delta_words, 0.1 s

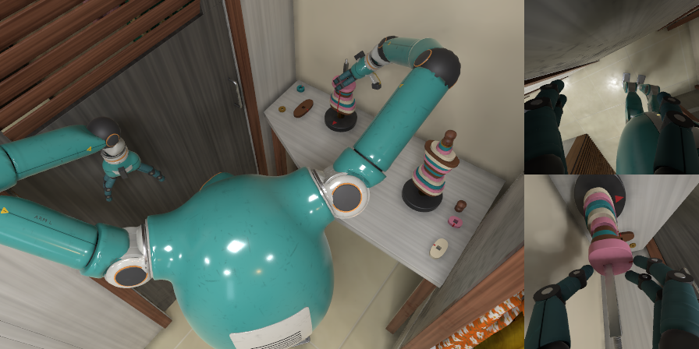R 191 903 984, -44 80 40, -75 -9 -65, 51, tips 0 -35 146, 12 38 147, -12 27 146. L -443 836 555, -9 100 3, 93 8 36, 126, tips 0 75 145, 12 -74 147, -12 -74 147. Base. Camera 1113, -9 82 56, 99 10 0

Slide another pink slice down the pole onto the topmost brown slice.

R right 10 up 12 near 13 cw 5 tipleft 1 open 16t500489500i500511500m500516501 L right 0 B500500500
